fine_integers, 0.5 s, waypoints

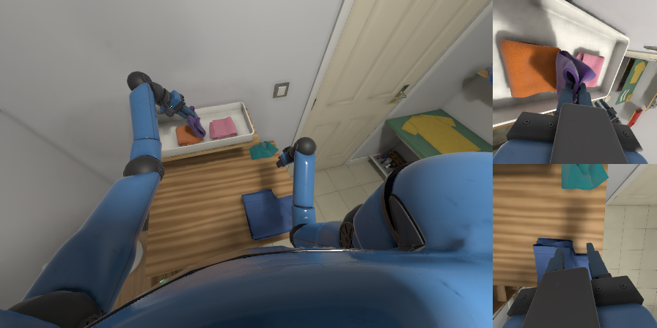R 491 -313 1064, 34 6 -94, 17 -98 0, 45. L 741 76 1242, 13 -54 -83, 0 -84 54, 14. Base. Camera 98 -18 1749, 53 -14 -84, -26 -97 0
49141,-31303,106351,-30499,-2675,-5390,4461,74060,7563,124215,25649,537,1636,1364,0,0,0

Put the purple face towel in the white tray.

49132,-31286,106358,-30501,-2676,-5391,4461,73985,9510,121149,24783,461,1083,842,-13,16,3
